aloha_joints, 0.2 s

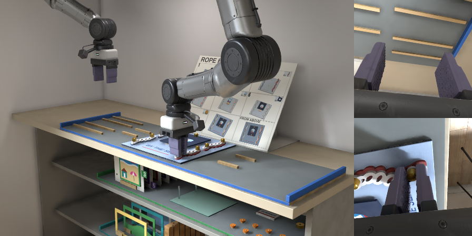R joints -3 29 -77 104 4 -75 -14, 102 -89 36, 0 0 -100, -100 -1 0, 12. L joints -4 77 -63 135 26 -61 72, 151 339 197, 0 0 -100, -2 100 0, 67. Torso joints 686. Base. Camera -747 -977 415, 67 71 -22, 72 -69 0
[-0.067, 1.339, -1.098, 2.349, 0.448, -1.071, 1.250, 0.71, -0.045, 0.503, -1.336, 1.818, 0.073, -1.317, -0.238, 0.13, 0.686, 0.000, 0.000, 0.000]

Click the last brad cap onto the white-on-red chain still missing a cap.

[-0.067, 1.340, -1.098, 2.351, 0.448, -1.072, 1.251, 0.71, -0.044, 0.507, -1.339, 1.822, 0.073, -1.317, -0.243, 0.23, 0.685, 0.000, 0.000, 0.000]
